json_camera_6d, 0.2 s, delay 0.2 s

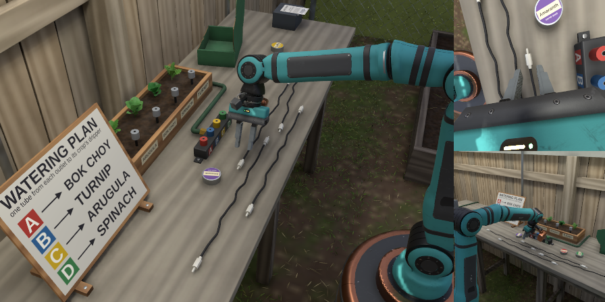R 51 -20 1388, -13 95 29, -94 -21 27, 28. Camera 1778, 0 -77 -64
{"arm": {"position": [0.051, -0.020, 1.388], "rotation": [-0.317, 0.235, -0.919, -0.939, -0.215, 0.269], "gripper": 0.028}}

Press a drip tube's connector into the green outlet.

{"arm": {"position": [0.046, -0.014, 1.386], "rotation": [-0.356, 0.206, -0.912, -0.921, -0.244, 0.304], "gripper": 0.028}}
